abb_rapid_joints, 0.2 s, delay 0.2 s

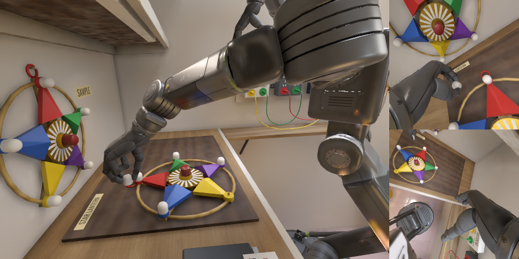R joints 125 -10 -70 76 -72 104 -119, 270 155 1271, -33 -24 -91, 78 48 -40, 96, tips 15 -12 123, 21 106 124, 4 106 125, -13 107 122, -28 104 102. L joints 63 106 -80 103 55 -52 72, 317 662 951, 3 1 -100, -56 -83 -2, 16, tips 15 -31 124, 24 -61 125, 6 -63 125, -10 -43 56, -22 -42 51. Torso joints 322. Base. Camera -117 823 1211, 69 -65 -31, -69 -72 -4
T_ROB_R: MoveAbsJ [124.9,-9.6,-70.1,76.2,-72.1,103.9,-119.3], vmax, fine, tool0;
T_ROB_R: g_MoveTo 96.0;
T_ROB_R: Set_thumb [15.0,-12.0,123.1];
T_ROB_R: Set_index [21.1,105.6,124.2];
T_ROB_R: Set_middle [4.0,106.3,125.3];
T_ROB_R: Set_ring [-12.5,106.7,121.6];
T_ROB_R: Set_little [-28.1,104.4,102.2];
T_ROB_L: MoveAbsJ [63.0,106.2,-80.1,103.1,55.5,-51.9,72.2], vmax, fine, tool0;
T_ROB_L: g_MoveTo 16.2;
T_ROB_L: Set_thumb [15.4,-31.0,124.4];
T_ROB_L: Set_index [23.6,-61.4,125.1];
T_ROB_L: Set_middle [5.8,-63.0,125.4];
T_ROB_L: Set_ring [-10.4,-43.2,55.8];
T_ROB_L: Set_little [-22.0,-41.8,50.6];
Set_torso [322.5];
Set_base [0.0,0.0,0.0];

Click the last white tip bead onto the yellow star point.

T_ROB_L: MoveAbsJ [60.4,113.9,-82.4,108.0,63.7,-36.9,53.3], vmax, fine, tool0;
T_ROB_L: g_MoveTo 1.7;
T_ROB_L: Set_thumb [16.5,-46.2,119.5];
T_ROB_L: Set_index [22.6,-54.3,123.0];
T_ROB_L: Set_middle [5.7,-55.8,122.5];
T_ROB_L: Set_ring [-10.8,-43.6,55.4];
T_ROB_L: Set_little [-21.3,-40.9,51.3];
Set_base [0.0,0.1,0.0];
